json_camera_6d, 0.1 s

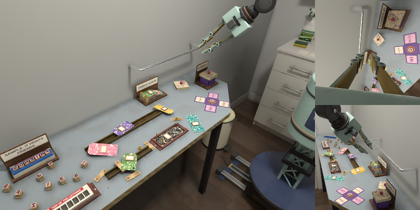R 251 -309 1140, -65 42 63, 51 86 -5, 25. Camera 726, 1 -81 -59
{"arm": {"position": [0.251, -0.309, 1.140], "rotation": [0.566, -0.291, 0.771, 0.511, 0.858, -0.052], "gripper": 0.025}}

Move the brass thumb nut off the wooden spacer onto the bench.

{"arm": {"position": [0.239, -0.284, 1.134], "rotation": [0.459, -0.410, 0.788, 0.614, 0.788, 0.053], "gripper": 0.025}}
